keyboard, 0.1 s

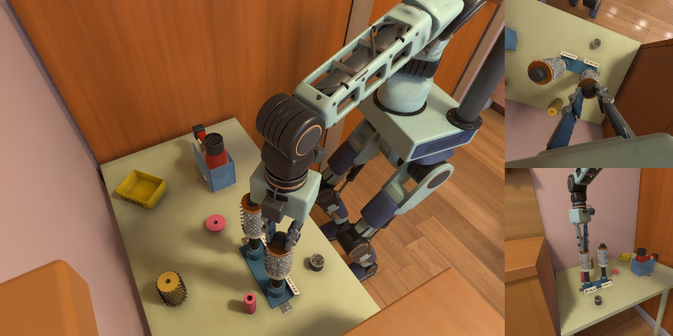R 42 571 319, 0 100 0, 88 0 -47, 28. Camera 1606, -2 76 65, 100 2 0

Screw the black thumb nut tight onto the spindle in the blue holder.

> e1 x28
